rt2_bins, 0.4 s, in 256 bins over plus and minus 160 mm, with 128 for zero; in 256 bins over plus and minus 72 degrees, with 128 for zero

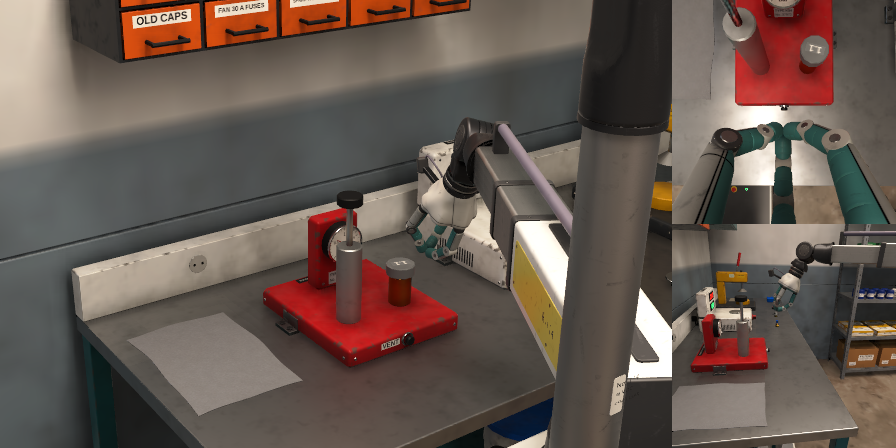R 762 -352 227, 45 1 -89, -45 -86 -24, 2, tips 0 -10 145, 7 3 144, -8 3 145. Camera -492 717 978, 75 -52 -40, -57 -82 1

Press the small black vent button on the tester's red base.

0 128 128 96 128 128 128 230 128 142 120 112 118 116 144 119 115
